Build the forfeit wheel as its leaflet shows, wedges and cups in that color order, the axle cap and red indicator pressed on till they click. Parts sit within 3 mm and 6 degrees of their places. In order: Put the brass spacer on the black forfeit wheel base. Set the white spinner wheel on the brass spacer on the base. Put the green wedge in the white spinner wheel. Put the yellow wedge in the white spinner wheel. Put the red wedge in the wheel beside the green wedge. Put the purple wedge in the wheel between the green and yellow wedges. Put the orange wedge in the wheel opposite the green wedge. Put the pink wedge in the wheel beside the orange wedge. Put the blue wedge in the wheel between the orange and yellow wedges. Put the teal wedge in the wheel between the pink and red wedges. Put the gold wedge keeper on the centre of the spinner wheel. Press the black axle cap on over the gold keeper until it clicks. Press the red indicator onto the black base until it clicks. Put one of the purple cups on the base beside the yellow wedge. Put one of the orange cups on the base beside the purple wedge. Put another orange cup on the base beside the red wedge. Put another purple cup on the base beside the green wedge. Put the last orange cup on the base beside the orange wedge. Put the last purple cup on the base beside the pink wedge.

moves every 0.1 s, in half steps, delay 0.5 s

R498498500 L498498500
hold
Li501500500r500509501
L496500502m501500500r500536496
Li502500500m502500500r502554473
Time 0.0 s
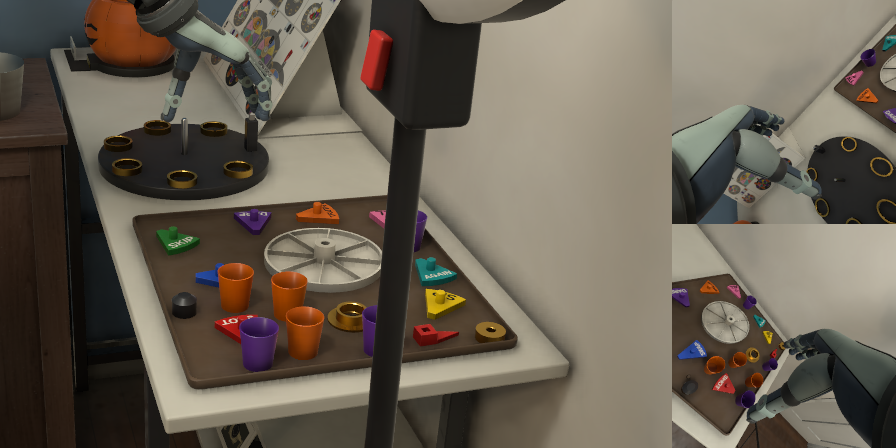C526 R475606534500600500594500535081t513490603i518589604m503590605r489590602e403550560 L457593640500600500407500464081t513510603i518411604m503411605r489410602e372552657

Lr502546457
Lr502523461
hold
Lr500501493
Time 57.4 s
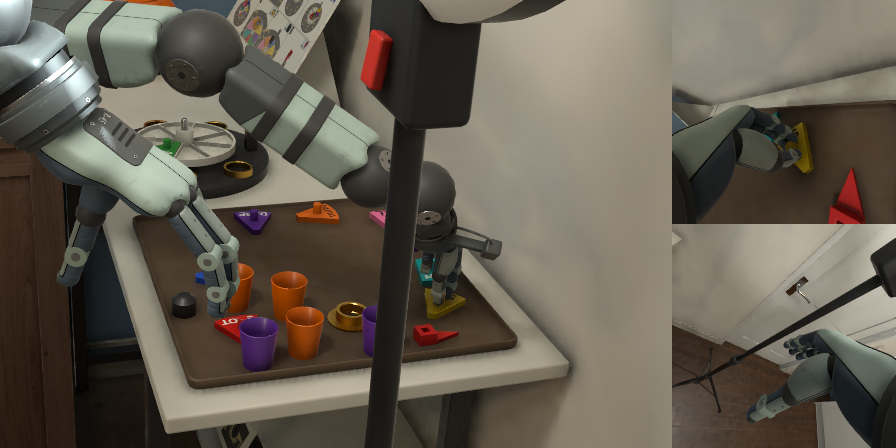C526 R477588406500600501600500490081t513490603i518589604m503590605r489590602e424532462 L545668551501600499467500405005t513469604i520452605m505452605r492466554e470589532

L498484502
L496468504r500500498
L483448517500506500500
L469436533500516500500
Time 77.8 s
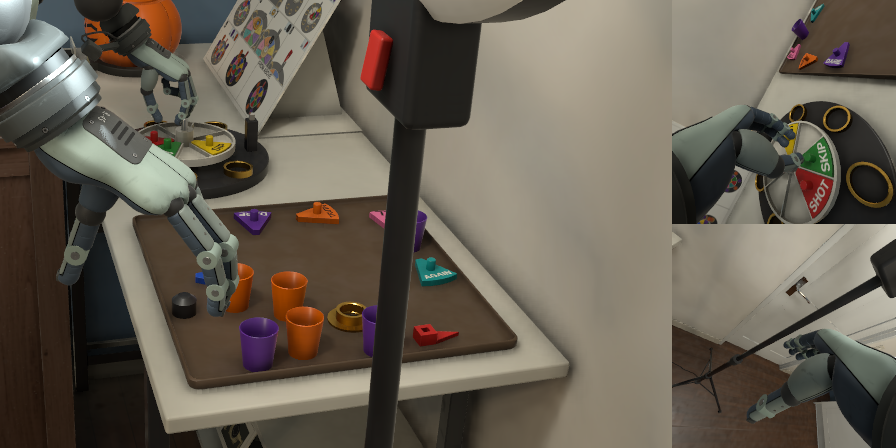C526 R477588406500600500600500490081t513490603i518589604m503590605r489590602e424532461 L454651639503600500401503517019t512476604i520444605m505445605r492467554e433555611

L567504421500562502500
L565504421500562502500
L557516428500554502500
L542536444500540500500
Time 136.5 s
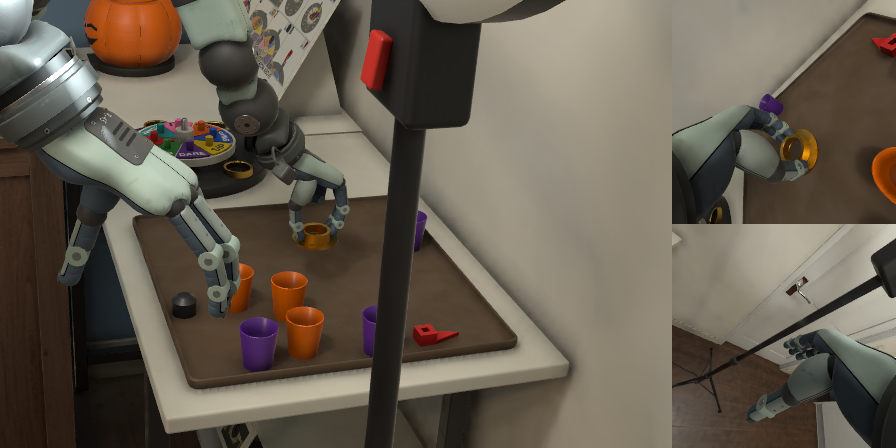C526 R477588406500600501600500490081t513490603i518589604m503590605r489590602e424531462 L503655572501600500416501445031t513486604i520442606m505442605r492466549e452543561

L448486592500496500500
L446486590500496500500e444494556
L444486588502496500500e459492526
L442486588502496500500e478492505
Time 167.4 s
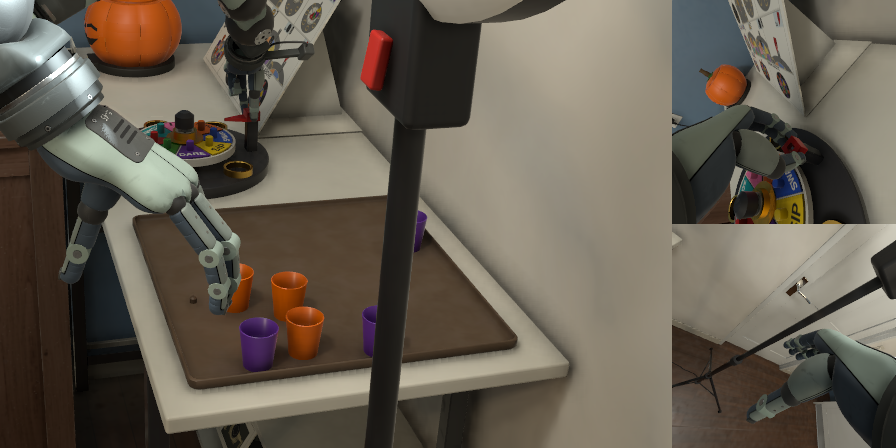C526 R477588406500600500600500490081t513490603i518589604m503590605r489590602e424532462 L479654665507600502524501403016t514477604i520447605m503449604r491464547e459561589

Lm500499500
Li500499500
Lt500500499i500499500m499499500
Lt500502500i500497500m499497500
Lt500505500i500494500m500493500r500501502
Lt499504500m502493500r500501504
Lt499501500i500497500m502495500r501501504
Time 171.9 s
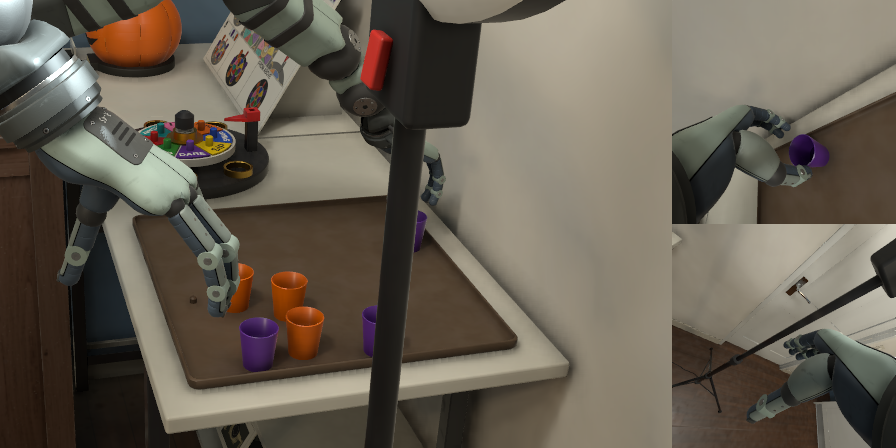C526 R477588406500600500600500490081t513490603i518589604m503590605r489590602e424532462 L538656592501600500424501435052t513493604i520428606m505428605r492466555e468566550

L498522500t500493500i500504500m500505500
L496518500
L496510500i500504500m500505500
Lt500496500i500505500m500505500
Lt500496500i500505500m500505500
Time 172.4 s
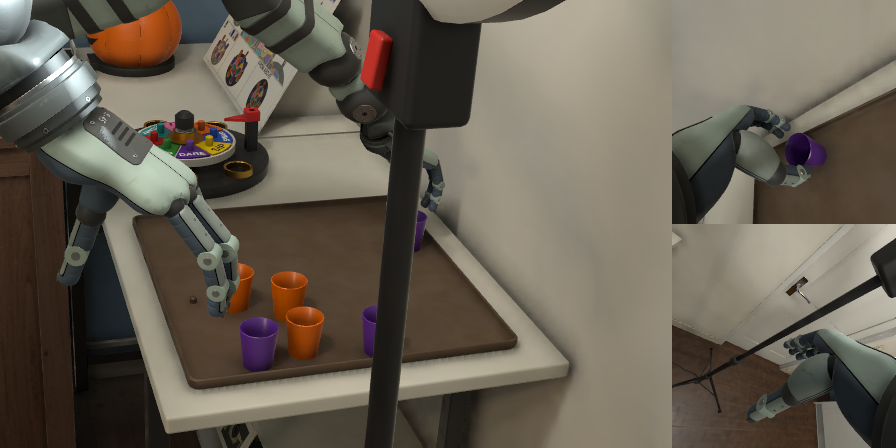C526 R477588406500600500600500490081t513490603i518589604m503590605r489590602e424532462 L538660592501600500424501434052t513493604i520428606m505428605r492466555e469568550

Li500505500m500505500
Lt500501500i500506500m500499500
Lt500498500i500502500m500501500
Lt500492499i499503499m500503499r500500498
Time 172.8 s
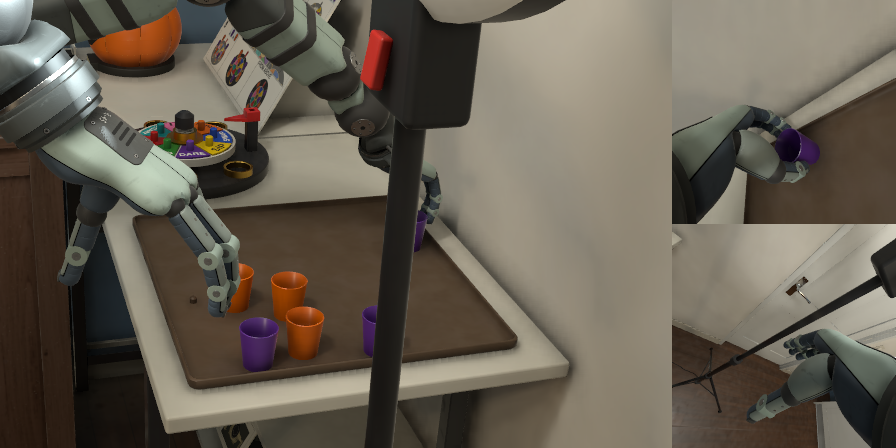C526 R477588406500600500600500490081t513490603i518589604m503590605r489590602e424532462 L538663592501600500424500435041t513487604i520432606m505434605r492466555e470570550

Lt500489499m500504499
Lt500492499i499502499r500500497
Lt501492499i500504499m500504499
Lt501493499r500500498
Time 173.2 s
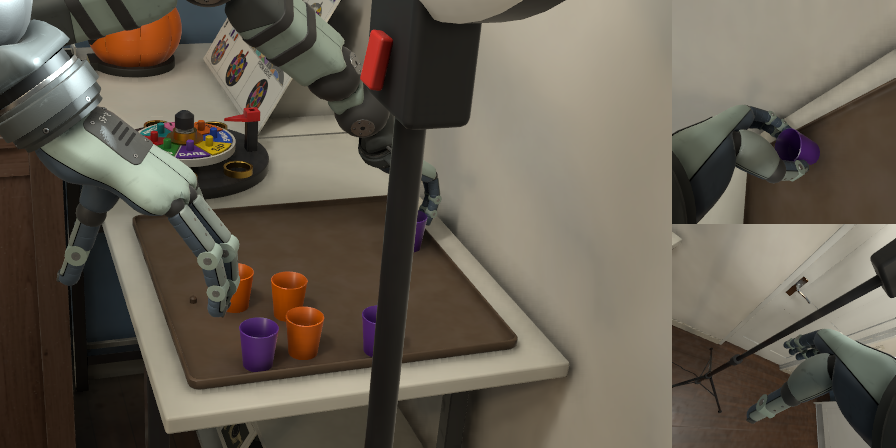C526 R477588406500600500600500490081t513490603i518589604m503590605r489590602e424532462 L538663592501600500424501435038t513487604i520437606m505436605r492466555e470570550

L498486500i500504500r500500498
L496470502
L482450511r500500498
L465440523
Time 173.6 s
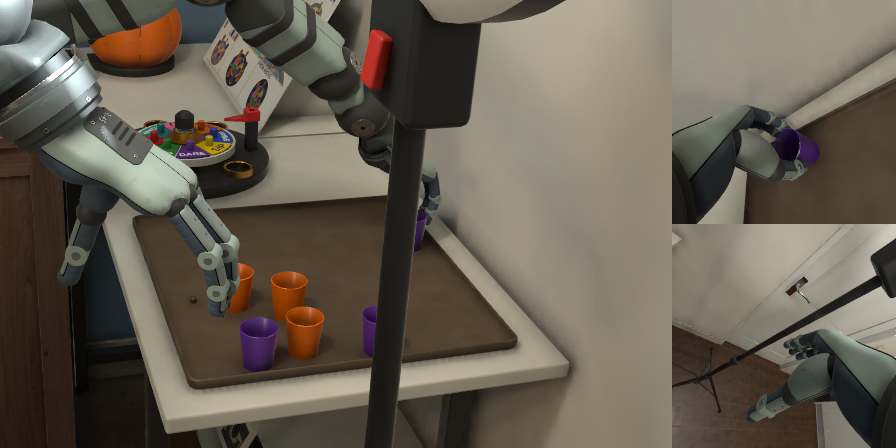C526 R477588406500600500600500490081t513490603i518589604m503590605r489590602e424532462 L538663592501600500424501435036t513485604i520436605m505436605r492466553e470570550

L442450542
L424472559r500499499
L417488565
L417494565e485476533
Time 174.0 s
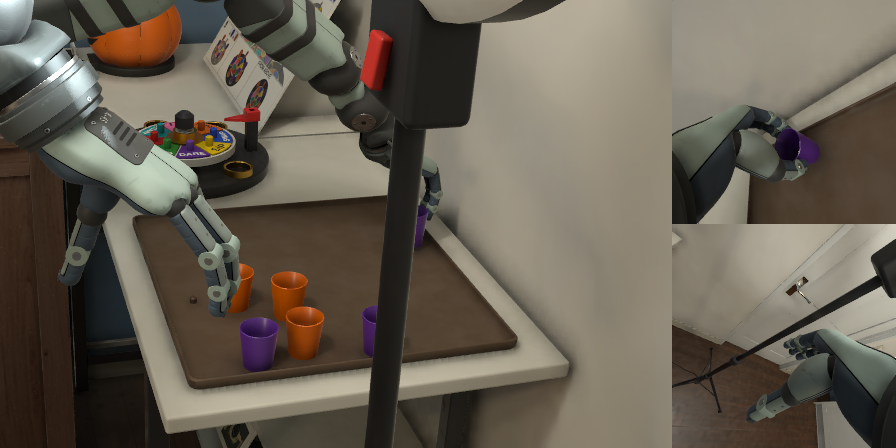C526 R477588406500600500600500490081t513490603i518589604m503590605r489590602e424532462 L537657593501600500424501434036t513485604i520437606m505436605r492466551e468566550

L415494567e485478537
L413492565r500499499e482478545
L413490565e480478551
L413492565e478480555
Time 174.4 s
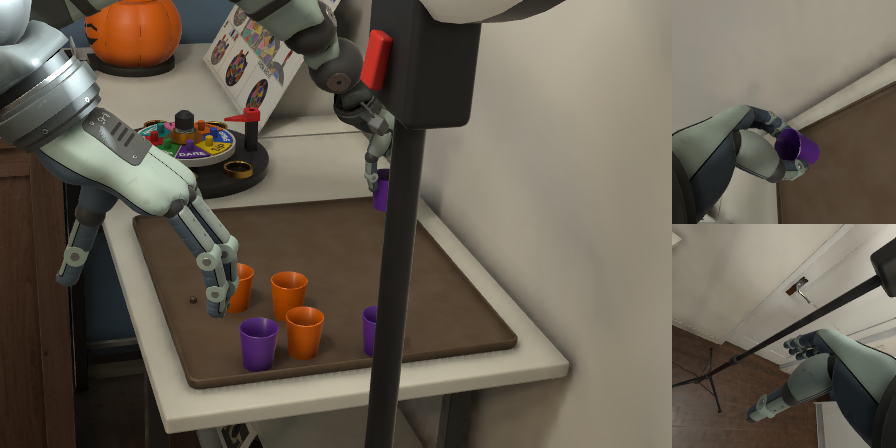C526 R477588406500600500600500490081t513490603i518589604m503590605r489590602e424532462 L523650604501600500424501435036t513485604i520437606m505436605r492466549e463556555

L415492565e476484559
L415492565e474486561
L415492565e469488565
L417496563e467494567
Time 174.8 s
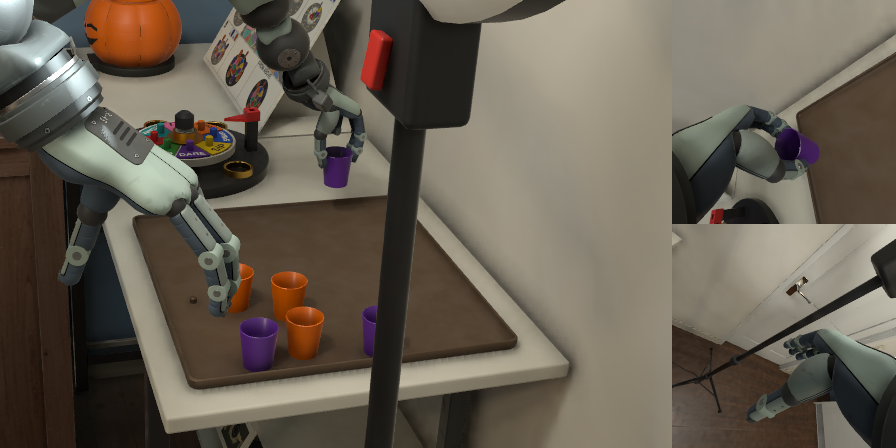C526 R477588406500600500600500490081t513490603i518589604m503590605r489590602e424532462 L507649617501600500424501435036t513485604i520437606m505436605r492465549e459551564

L428516555e477508567
L442536542e490524562
L465540523e502528544
L486532507
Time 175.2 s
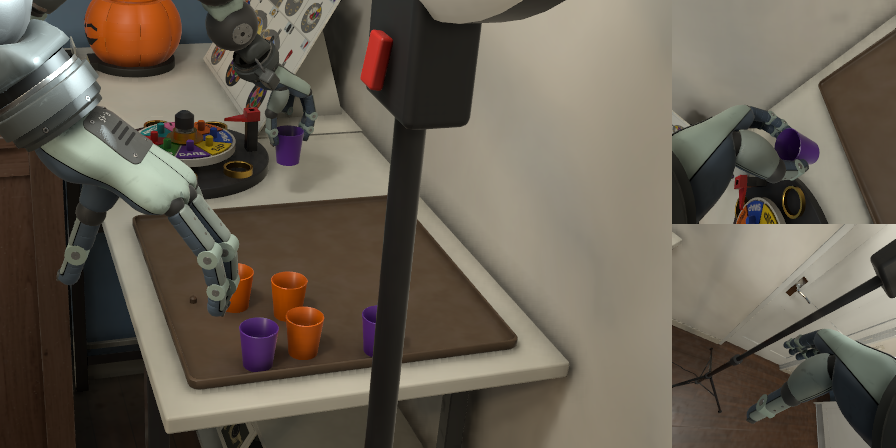C526 R477588406500600500600500490081t513490603i518589604m503590605r489590602e424532462 L490648631501600500424501435036t513485604i520437606m505436605r492465548e453547577

L498516500
hold
hold
L498498498
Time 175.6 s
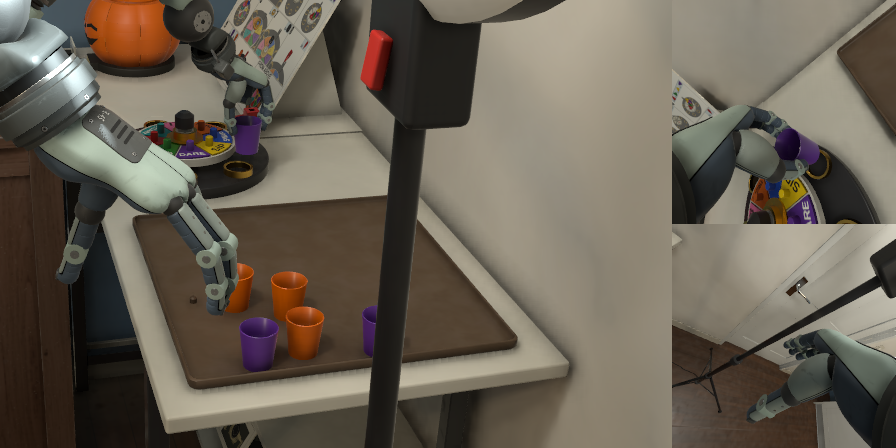C526 R477588406500600500600500490081t513490603i518589604m503590605r489590602e424532462 L476653642501600500424501435036t513485604i520437606m505436605r492465548e449550590

hold
hold
L498498496
L498498496
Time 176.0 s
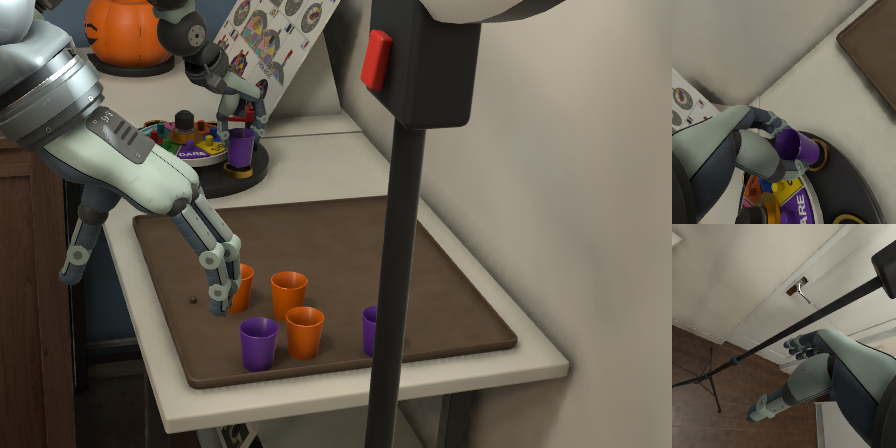C526 R477588406500600500600500490081t513490603i518589604m503590605r489590602e424532462 L476656642501600500424501435036t513485604i520437606m505436605r492465548e450552591

hold
hold
L496504500
L496508500498500498500
L496512500
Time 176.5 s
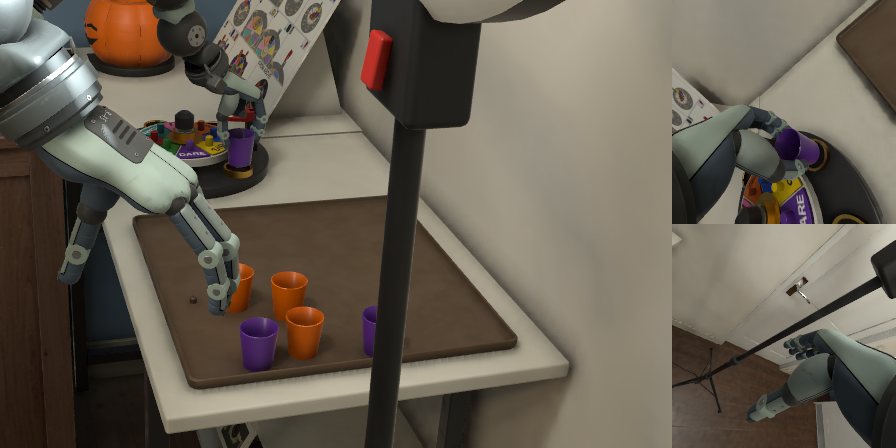C526 R477588406500600500600500490081t513490603i518589604m503590605r489590602e424532462 L476656642501600500424500435036t513485604i520437606m505436605r492465548e450552591

L498512498
L498514498
L498512498
L498506500
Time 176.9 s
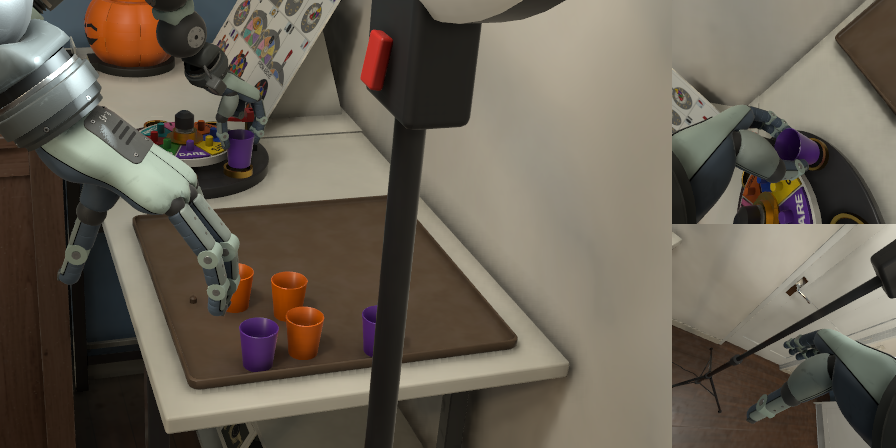C526 R477588406500600500600500490081t513490603i518589604m503590605r489590602e424532462 L475657642501600499424500434036t513485604i520437606m505436605r492465548e450552592

hold
Lt500491498i499504499
Lt500490498i499505499m500504499r500499499
Lt500492499i499504500
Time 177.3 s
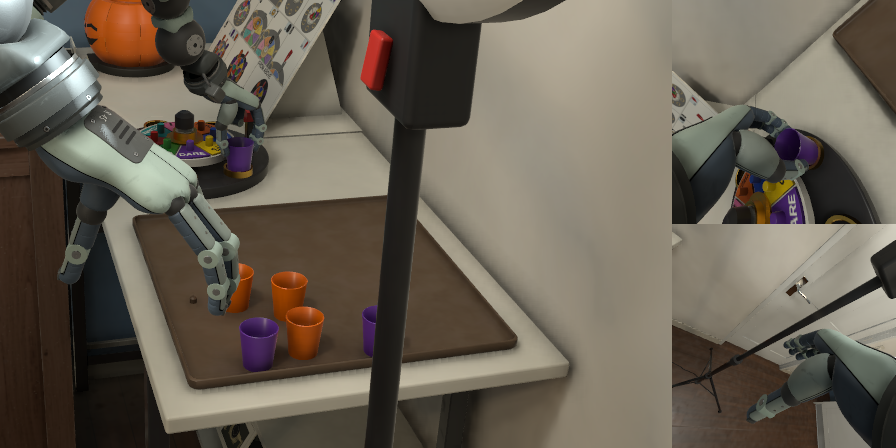C526 R477588406500600500600500490081t513490603i518589604m503590605r489590602e424532462 L476660642501600499424501435036t513485604i520437606m505437605r492465548e451554594

Lt500497500i500501500m500501500r500500499
Lt500501500i500499500m500499500r500501501
hold
Lt500501500i500499500m500499500
Lt500501500i500498500m500498500
Lt500503500i500496500m500496500
L498498498t500505500i500493500m500494500r500501502
Li500495500r500501504
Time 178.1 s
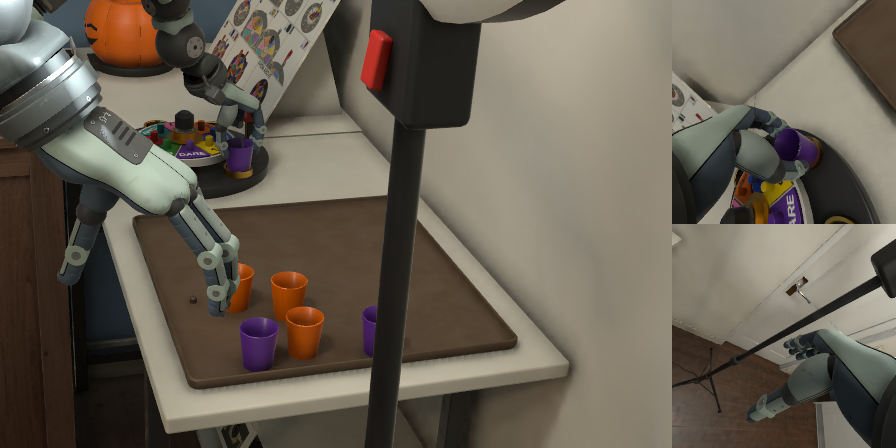C526 R477588406500600500600500490081t513490603i518589604m503590605r489590602e424532462 L476661642501600499424501435038t513487604i520436605m505436605r492464548e451555594

Lr500501505
L498496498t500501500r500501505
L498484498
L498470496r500500502
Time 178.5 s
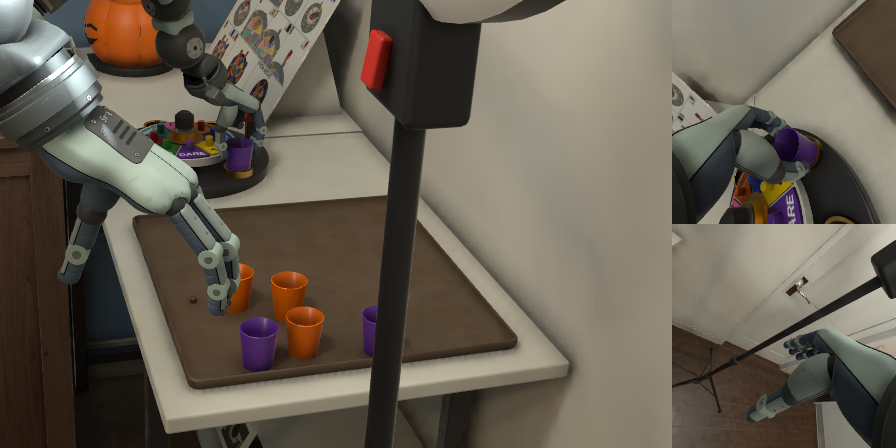C526 R477588406500600500600500490081t513490603i518589604m503590605r489590602e424532462 L476661642501600499424501435044t513489604i520432605m505432605r492465549e451555594

L505450480502502500500
L514440459500504500500t500501500i500499500m500498500
L525454431500506500500i500498500
L532478411500508500500
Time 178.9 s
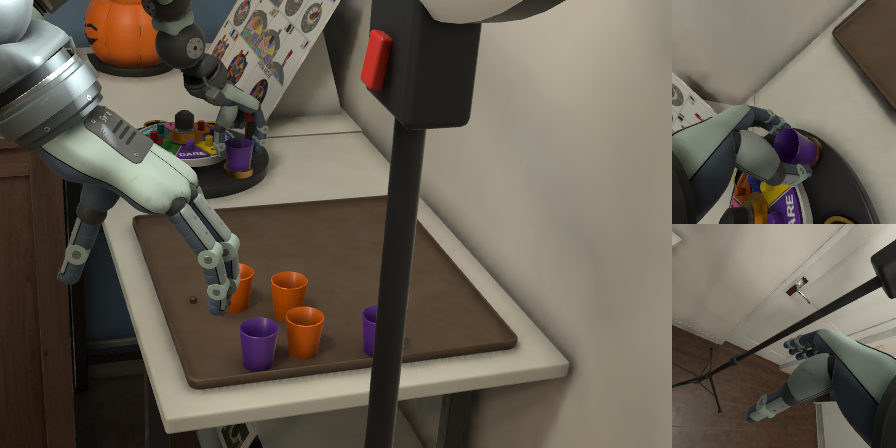C526 R477588406500600500600500490081t513490603i518589604m503590605r489590602e424532462 L476660642501600499424500435050t513492604i520430605m505430605r492467555e451554593

L534492401500508500500t500501500
L536496401500508500500
L534496401500508500500
L532496399500508500500
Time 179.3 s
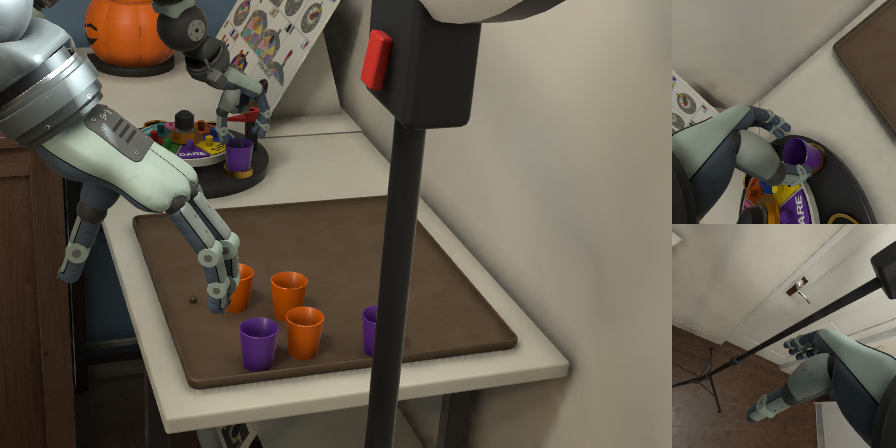C526 R477588406500600500600500490081t513490603i518589604m503590605r489590602e424532462 L479650634502600499423501436051t513492604i520429605m505428605r492466555e449546583

L530496399500508500500e506506396
L528496399500508500500
L524496397500508500500e484502409
L522496397500508500500e470488439
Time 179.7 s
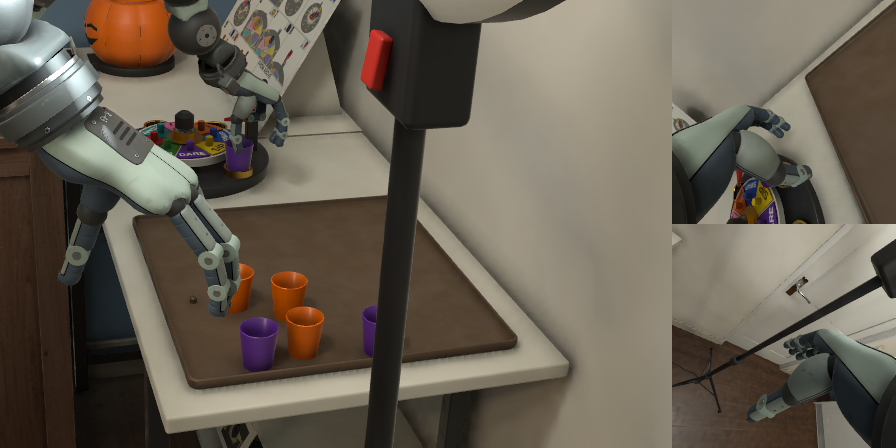C526 R477588406500600500600500490081t513490603i518589604m503590605r489590602e424532462 L485649616501600500420501441053t513493604i520428605m505428605r492466555e452544565

L518496397500508500500e464480461
L516496397500508500500e465480473
L512496396498508500500e469484479
L510496394498508500500e475486485
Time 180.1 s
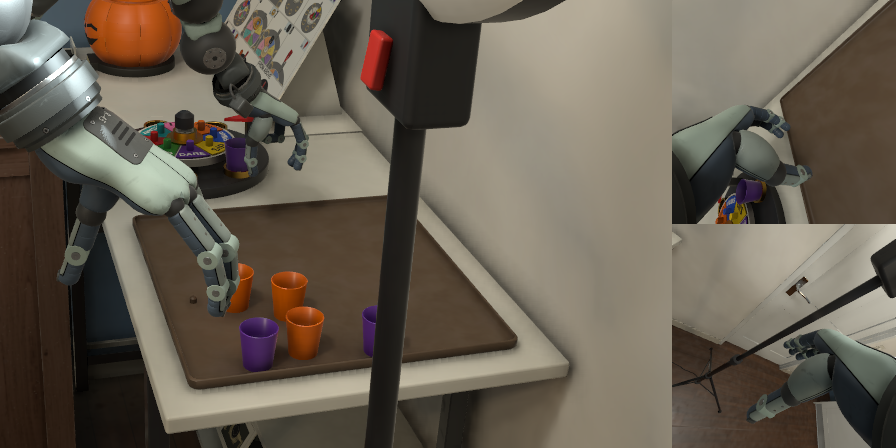C526 R477588406500600500600500490081t513490603i518589604m503590605r489590602e424532462 L492648594501600500416501445053t513493604i520428605m505428605r492466555e451545544

L508496394500508500500e480490491
L506500398500506500500e492496498
L503520412500506500500e516512499
L503540432500506500500e538528500
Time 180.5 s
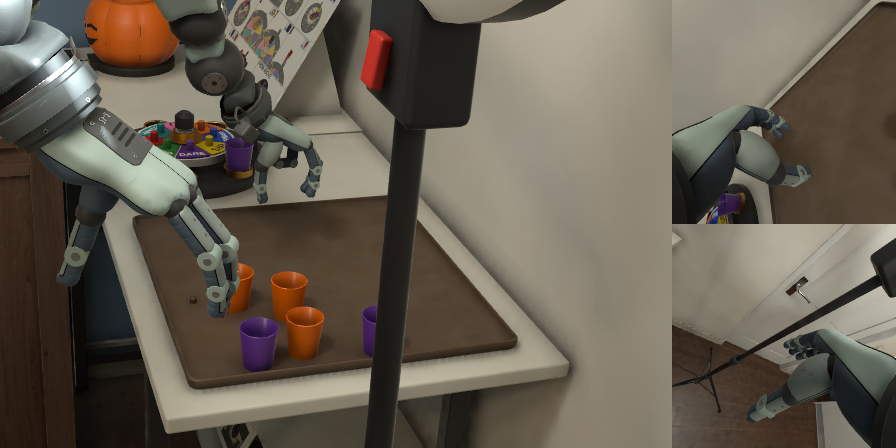C526 R477588406500600500600500490081t513490603i518589604m503590605r489590602e424532462 L496648572501600501413501450053t513493604i520428605m505428605r492466555e444540537

L502544462e546532508
L500534488e539526516
L498518500e526516513
hold
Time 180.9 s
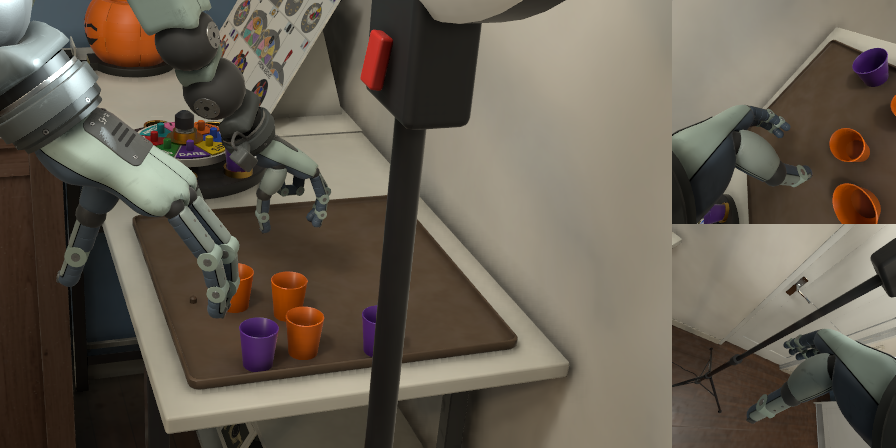C526 R477588406500600501600500490081t513490603i518589604m503590605r489590602e424532462 L497648550501600500411501454053t513493604i520428605m505428605r492466555e442540536

hold
hold
hold
L500500502
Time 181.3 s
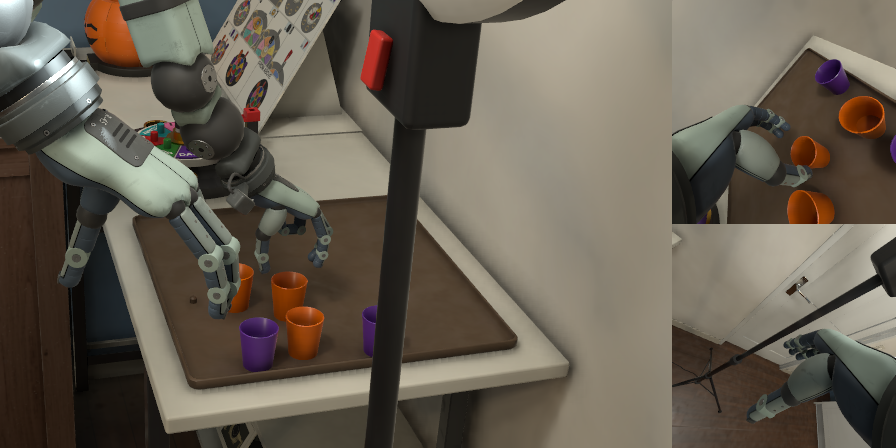C526 R477588406500600501600500490081t513490603i518589604m503590605r489590602e424532462 L498656543501600500410501456053t513493604i520428605m505428605r492466555e449545537

L500504502
L498512502e516512509
L498518502e521518515
L498524502e525520515
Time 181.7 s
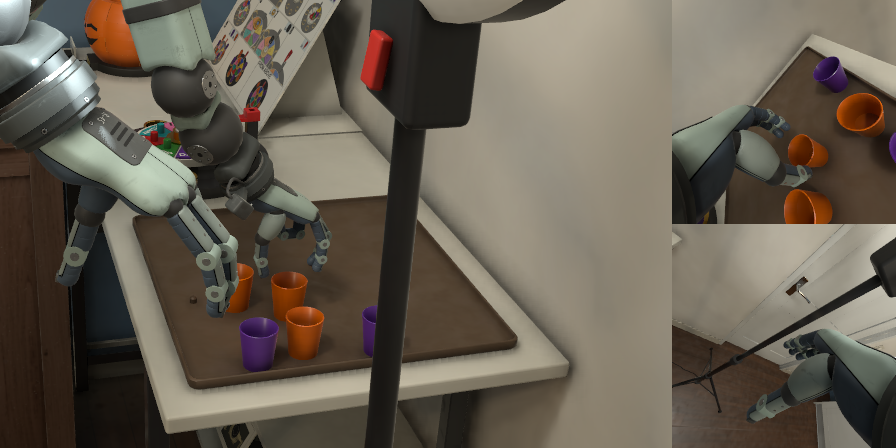C526 R477588406500600501600500490081t513490603i518589604m503590605r489590602e424531462 L498656543501600500410501456053t513493604i520428605m505428605r492466555e450545538

L500524504t500496500i500503500m500503500
L498522502t500494500i500505500m500505500
L498514502
L498506502t500495500i500505500m500505500
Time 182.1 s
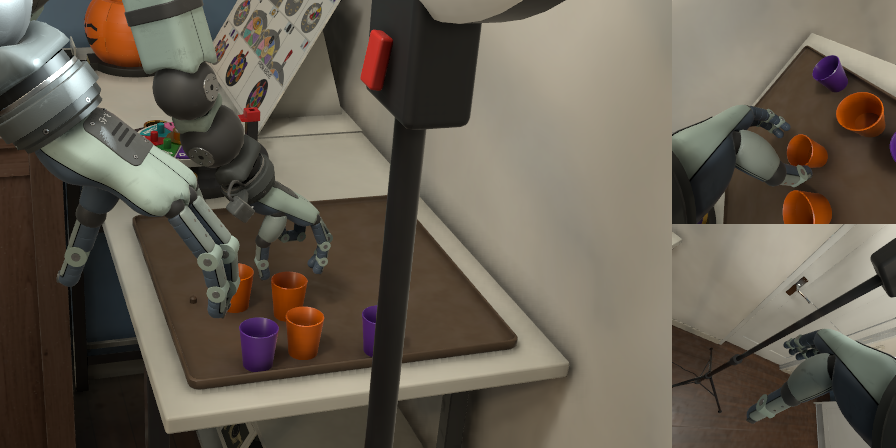C526 R477588406500600501600500490081t513490603i518589604m503590605r489590602e424532462 L498658543501600500410501456053t513493604i520428605m505428605r492466555e452547539

Lt500496500i500505500m500505500
Lt500496500i500505500
Lt500496500i500505500m500504500
Lt500501500i500501500m501500500
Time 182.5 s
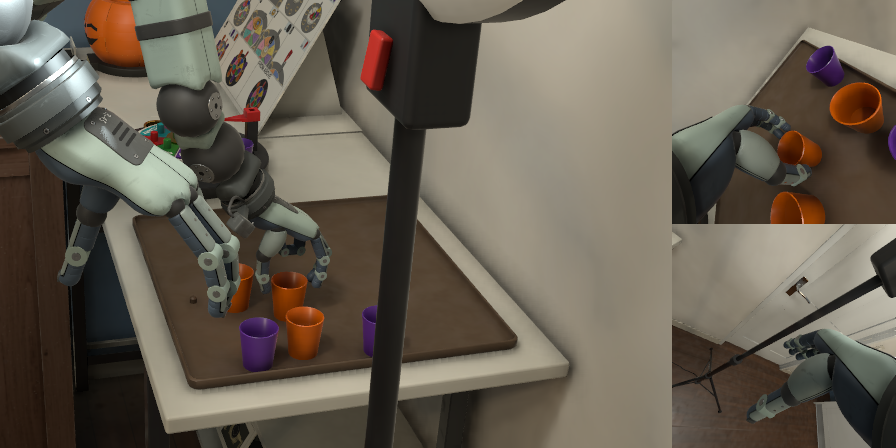C526 R477588406500600501600500490081t513490603i518589604m503590605r489590602e424532462 L498663543501600500410501457046t513490604i520431605m505431605r492466555e456551539

Lt500496500i499502500m500501500
Lt500491499i499504499m500503499r500500498
Lt501489498m500504499
Lt501489498i500506499m500505499r500500497
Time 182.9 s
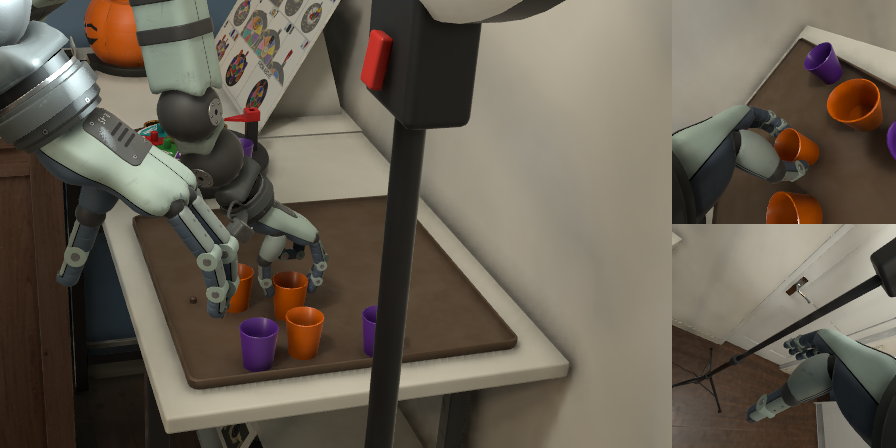C526 R477588406500600501600500490081t513490603i518589604m503590605r489590602e424532462 L498664543501600500410501456037t513486604i520436606m505436605r492466555e456551539

Lm500505499
Lr500500498
Li499506499r500500498
L498498504
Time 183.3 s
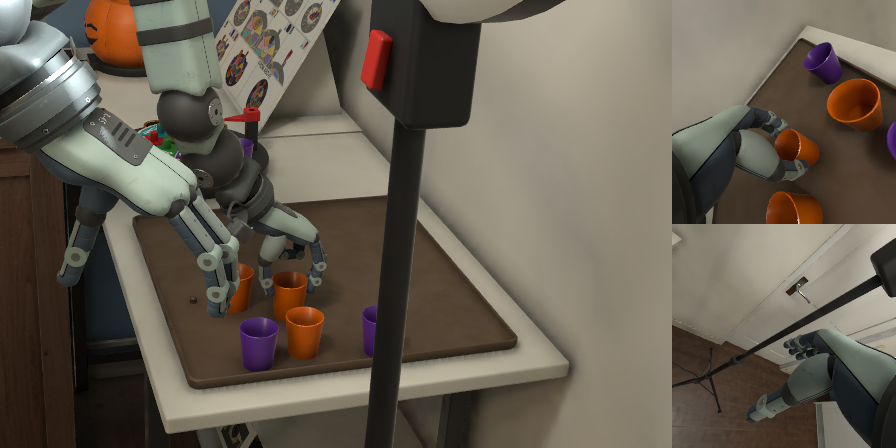C526 R477588406500600501600500490081t513490603i518589604m503590605r489590602e424532462 L498664543501600500410501456036t513485604i520437605m505436605r492466554e456551539

Lr500500498
hold
Lm500505499r500500498
hold
hold
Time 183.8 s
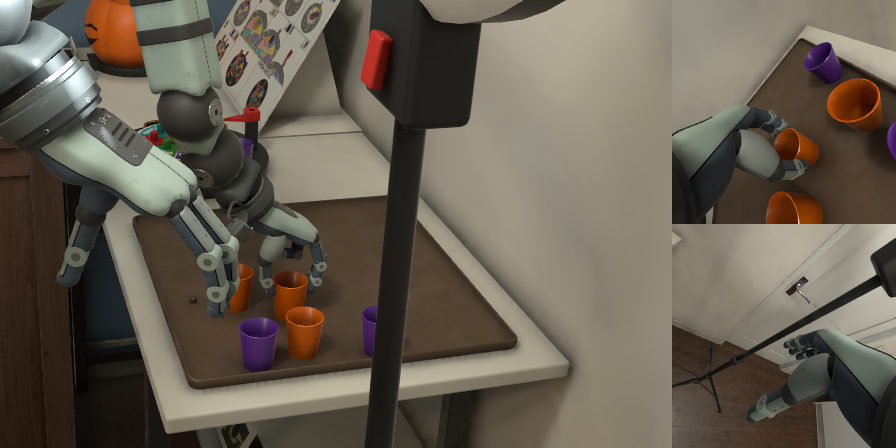C526 R477588406500600501600500490081t513490603i518589604m503590605r489590602e424532462 L498664543501600500410501456035t513485604i520437605m505436605r492466551e456551539

L498486502r500499499
L498470504
L497448522
L496440546
L499454578498500500500r500499499
L500478600
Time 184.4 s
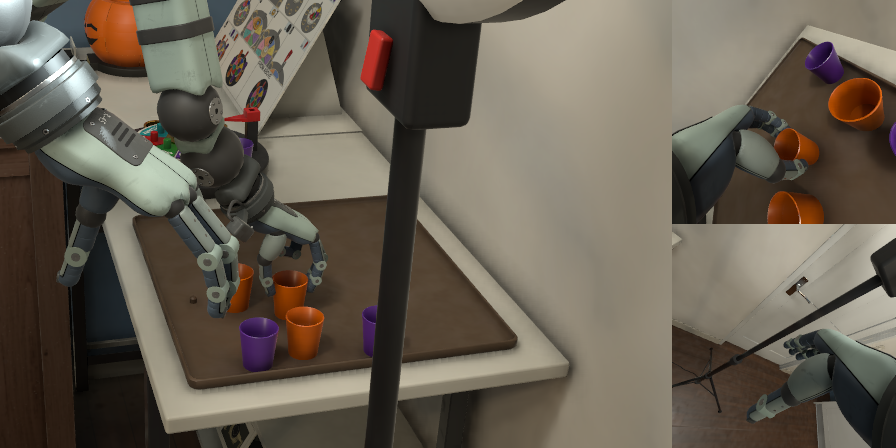C526 R477588406500600501600500490081t513490603i518589604m503590605r489590602e424532462 L498663544501600500410501456035t513485604i520437605m505437605r492466549e455550540

L502494610
L502496612
L496494610
L492492610
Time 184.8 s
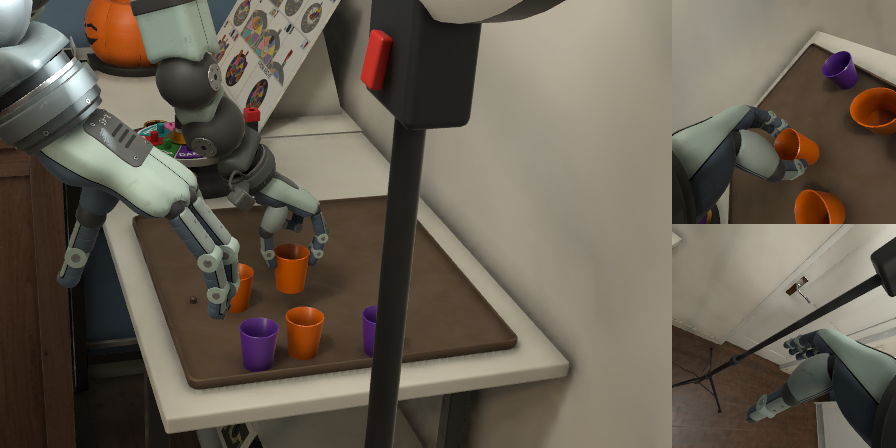C526 R477588406500600501600500490081t513490603i518589604m503590605r489590602e424532462 L498652553501600500410501456035t513485604i520437605m505437605r492465548e449541550

L482494607
L474494607
L462492601
L448494594e442500562
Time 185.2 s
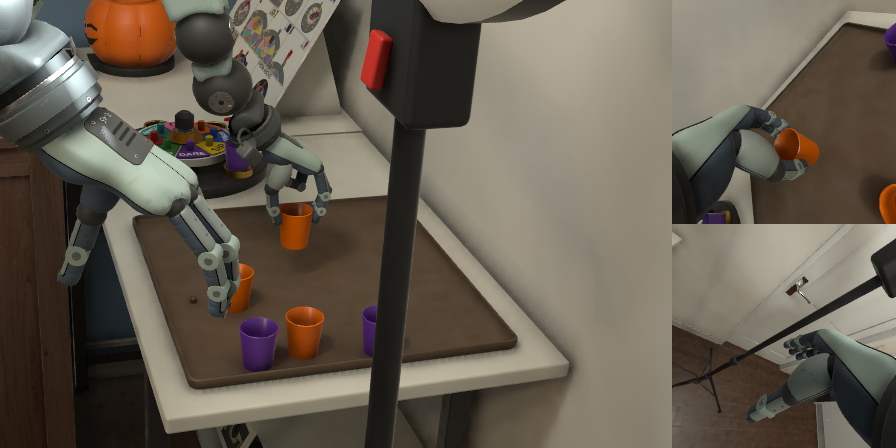C526 R477588406500600501600500491081t513490603i518589604m503590605r489590602e424532462 L499651573501600500410501456035t513485604i520437605m505437605r492464547e446540572

L435494585e453492530
L425492577e466484505
L415490567e474484493
L410492560e480488493
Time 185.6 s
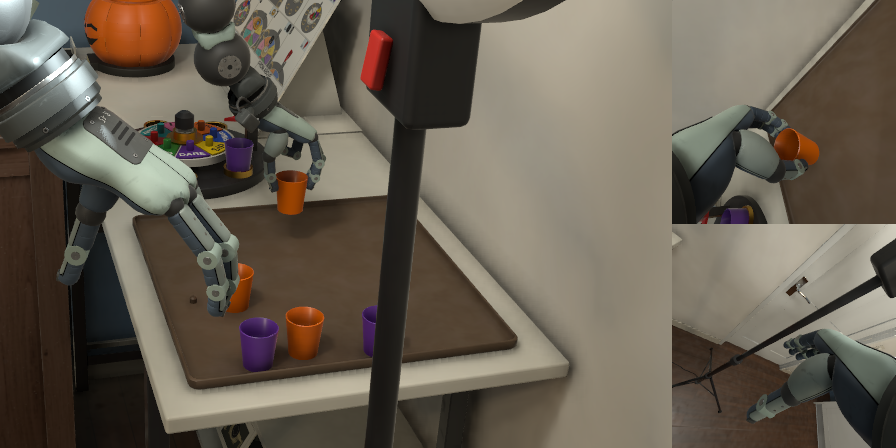C526 R477588406500600501600500490081t513490603i518589604m503590605r489590602e424532462 L495650596501600499410501456035t513485604i520437605m505437605r492464547e436541591

L408494556e488494498
L408498554e496502506
L418516549e509520524
L434536539e522536541
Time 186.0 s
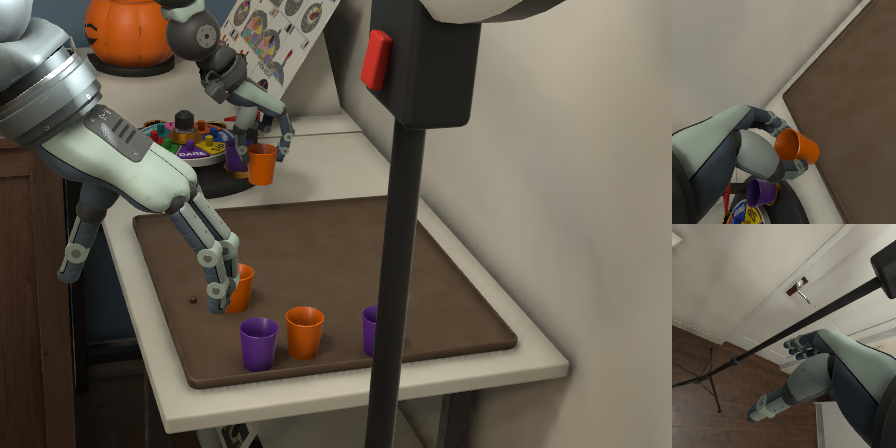C526 R477588406500600500600500490081t513490603i518589604m503590605r489590602e424532462 L479648616501600500410501456035t513485604i520437605m505437605r492464547e427538595

L461540524e530542539
L484534509e533536525
L496520500e524522511
hold
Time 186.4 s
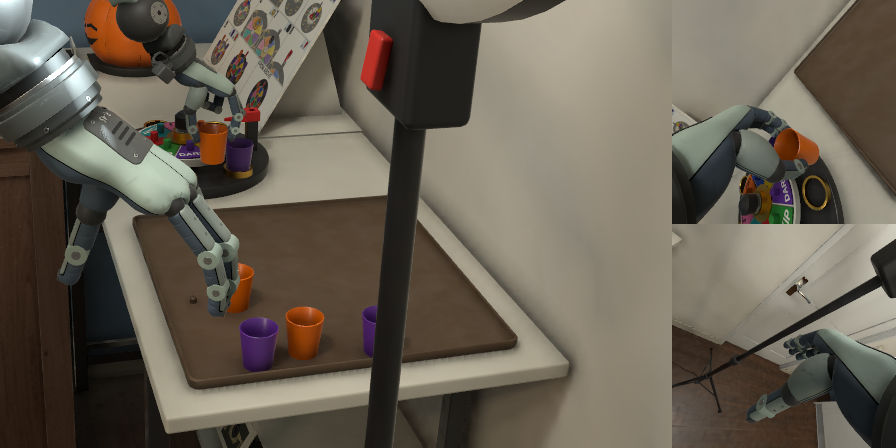C526 R477588406500600500600500490081t513490603i518589604m503590605r489590602e424532462 L462648626501600500410501456035t513485604i520437605m505437605r492464547e426539597

hold
hold
L496498500
hold
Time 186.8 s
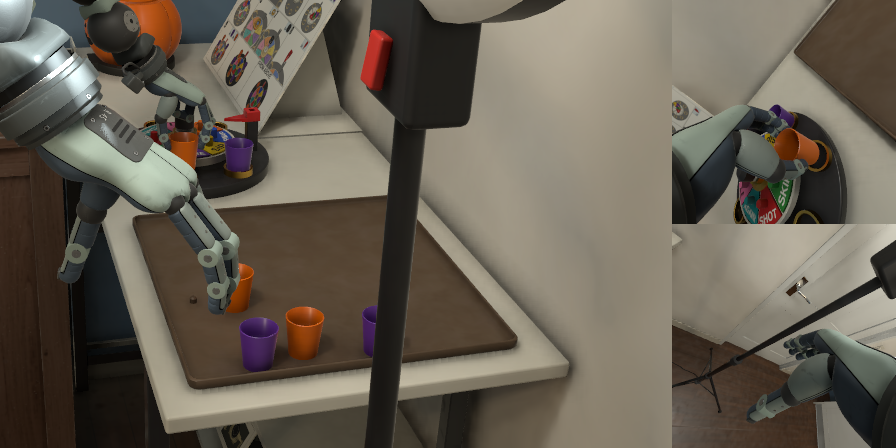C526 R477588407500600500600500490081t513490603i518589604m503590605r489590602e424532461 L456656631501600499410500457035t513485604i520437605m505437605r492464547e432546602

L498502498
L496506498502500500500e514508501
L496510500e522514503
L496512500e522516505
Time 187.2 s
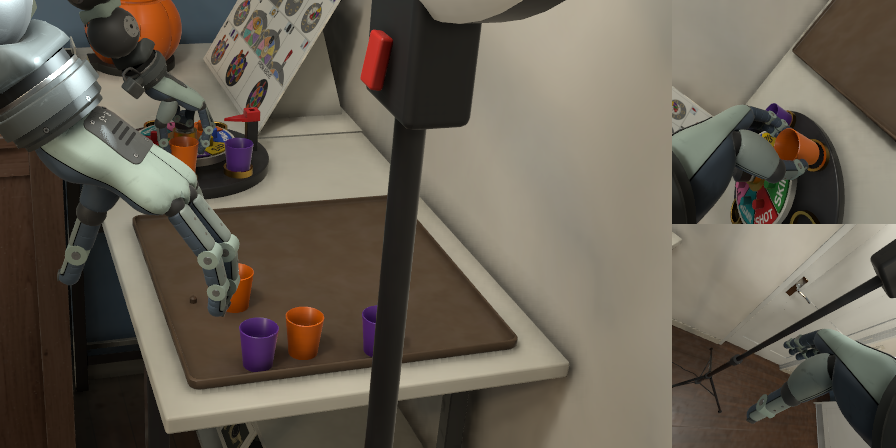C526 R477588406500600500600500490081t513490603i518589604m503590605r489590602e424532462 L455656630501600500410501457035t513485604i520437605m505437605r492464547e432546603

L498514498e516516507
L498516500
L498512500
hold
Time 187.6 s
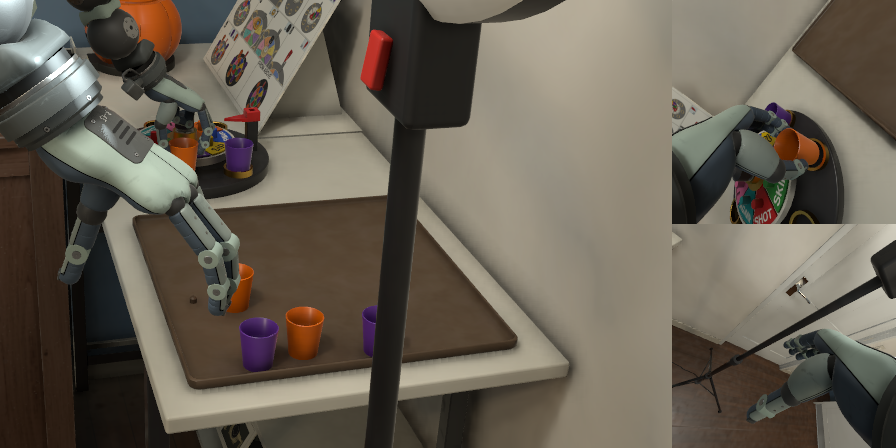C526 R477588406500600500600500490081t513490603i518589604m503590605r489590602e424532462 L455658631501600500410501457035t513485604i520437605m505437605r492464547e434548603

hold
hold
hold
hold
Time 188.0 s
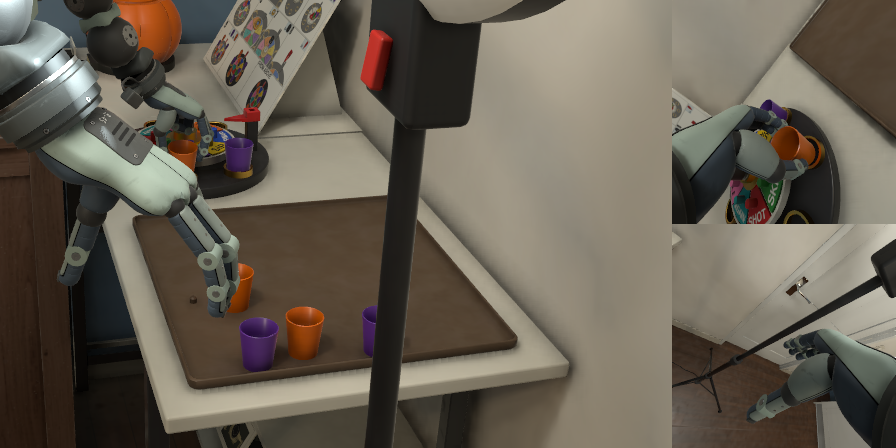C526 R477588406500600500600500490081t513490603i518589604m503590605r489590602e424532462 L455661631501600500410501457033t513484604i520438605m505438605r492464547e436551605

hold
L498500498
hold
hold
